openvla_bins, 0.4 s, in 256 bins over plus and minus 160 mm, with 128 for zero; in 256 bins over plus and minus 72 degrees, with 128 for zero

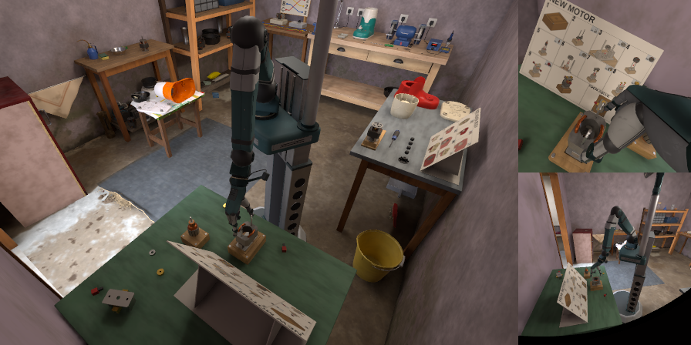R -57 177 918, 25 81 54, -57 57 -59, 58, tips 15 -4 125, 15 93 127, 7 44 74. Base. Camera 883, 2 -75 -67

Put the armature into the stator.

127 122 124 128 129 128 155 128 128 128 128 128 128 128 128 128 128 128 128
